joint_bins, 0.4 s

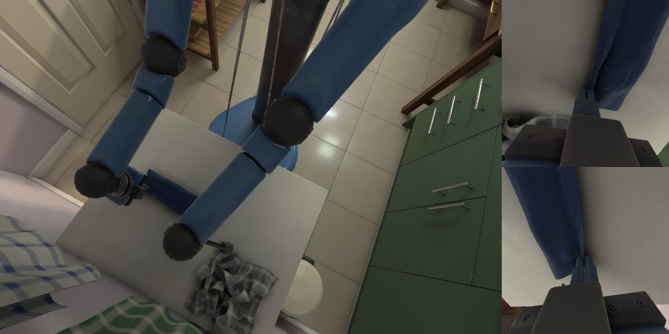R joints -5 34 56 0 -98 -82, 598 -168 805, -14 0 -99, 99 -5 -14, 2. L joints -16 47 32 2 -87 -78, 623 56 806, -14 0 -99, -99 5 14, 2. Torso joints 678. Base. Camera 605 140 1521, -30 -6 -95, -45 89 8

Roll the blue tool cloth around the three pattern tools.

128 125 133 128 130 128 0 127 123 137 127 127 129 0 128 128 128 128
